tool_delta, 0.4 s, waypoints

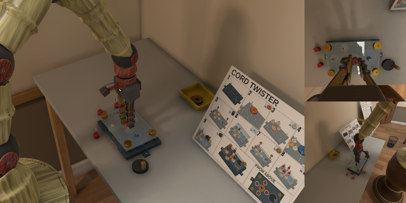R -91 960 1058, 0 100 1, 54 0 -84, 19. Base. Camera 1034, -1 64 77, 100 1 0

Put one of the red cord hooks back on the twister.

R499500506500500500481 B500500500
